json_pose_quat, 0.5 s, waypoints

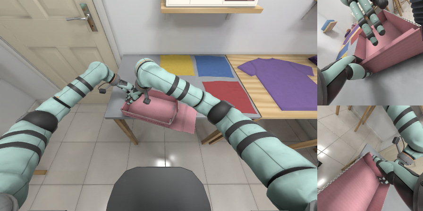R 473 78 855, 2 -28 -96, 28 92 -26, 25, tips 46 87 62, 23 122 80, 4 129 85. L 572 170 783, 0 0 -100, -11 99 0, 5, tips 12 -52 100, 18 -67 106, 4 -74 105. Base. Head 0 45. Camera 182 2 1280, 54 0 -84, 0 -100 0
{"right": {"position": [0.473, 0.078, 0.855], "rotation": [0.031, 0.137, 0.980, -0.139], "gripper": 0.025, "thumb": [0.046, 0.087, 0.062], "index": [0.023, 0.122, 0.080], "middle": [0.004, 0.129, 0.085]}, "left": {"position": [0.572, 0.170, 0.783], "rotation": [0.000, -0.054, 0.999, -0.002], "gripper": 0.005, "thumb": [0.012, -0.052, 0.100], "index": [0.018, -0.067, 0.106], "middle": [0.004, -0.074, 0.105]}, "base": [0.000, 0.000, 0.000], "head": [0.001, 0.787]}

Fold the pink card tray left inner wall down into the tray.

{"right": {"position": [0.472, 0.084, 0.847], "thumb": [0.046, 0.087, 0.063]}, "left": {"position": [0.572, 0.170, 0.782], "rotation": [0.000, -0.054, 0.999, -0.001], "gripper": 0.000, "thumb": [0.016, -0.073, 0.086], "index": [0.017, -0.046, 0.101], "middle": [0.004, -0.065, 0.104]}}
